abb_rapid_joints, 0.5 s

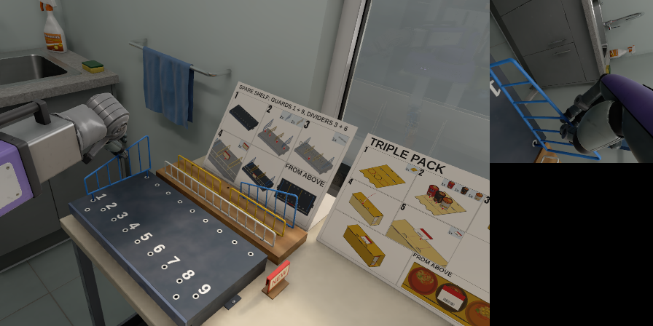R joints -30 92 72 36 -58 -97, 585 413 996, 50 17 -85, -28 96 2, 0, tips 15 42 122, 24 55 121, 6 53 123, -9 30 73, -18 31 66. Torso joints 657. Base. Camera 376 -385 1474, 51 68 -53, 82 -56 8
MoveAbsJ [-29.9,91.6,71.6,36.3,-57.7,-97.5], vmax, fine, tool0;
g_MoveTo 0.0;
Set_thumb [15.1,42.0,121.8];
Set_index [23.8,54.5,121.1];
Set_middle [6.0,52.8,122.8];
Set_ring [-8.7,29.8,73.4];
Set_little [-17.7,31.4,65.5];
Set_torso [657.5];
Set_base [0.0,0.0,0.0];

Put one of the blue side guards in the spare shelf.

MoveAbsJ [-30.0,91.3,72.4,36.6,-57.7,-98.1], vmax, fine, tool0;
Set_thumb [15.1,44.6,120.9];
Set_index [23.6,53.7,121.3];
Set_middle [5.7,51.4,121.8];
Set_ring [-8.8,29.9,73.0];
Set_little [-16.9,31.7,66.0];
